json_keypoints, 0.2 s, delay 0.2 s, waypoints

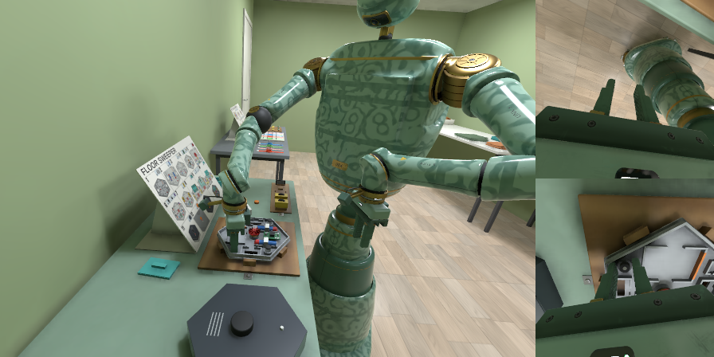R 504 -70 45, 0 -1 -100, -43 -90 1, 24. L 252 179 122, 0 0 -100, -50 -87 0, 32. Base. Camera 814 446 512, -59 -72 -38, -79 61 6
{"right": {"points": [504.4, -69.6, 164.6, 514.0, -50.3, 44.4, 494.8, -90.4, 44.7]}, "left": {"points": [252.4, 179.4, 242.3, 239.1, 157.0, 122.4, 264.9, 201.7, 122.3]}, "base": [0.0, 0.0, 0.000]}

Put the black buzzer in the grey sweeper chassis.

{"right": {"points": [503.4, -71.9, 178.1, 511.8, -55.1, 58.0, 494.9, -90.2, 58.2]}, "left": {"points": [253.0, 178.7, 242.2, 238.9, 156.7, 122.3, 265.3, 201.1, 122.2]}, "base": [-0.1, -0.1, 0.000]}
